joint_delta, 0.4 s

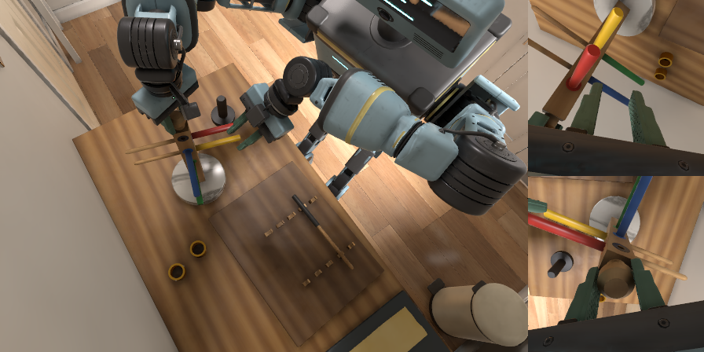R joints 137 23 -87 66 -74 109 -53, 564 -162 348, 1 2 -100, 98 17 2, 35. L joints 150 12 -100 107 -96 64 -81, 479 -72 300, 58 -28 -76, 14 96 -25, 32. Torso joints 436. Base. Camera 692 192 925, -29 -24 -93, -73 68 5

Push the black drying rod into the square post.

R500500500500502502500490 L521496471580491670802500 B500500500
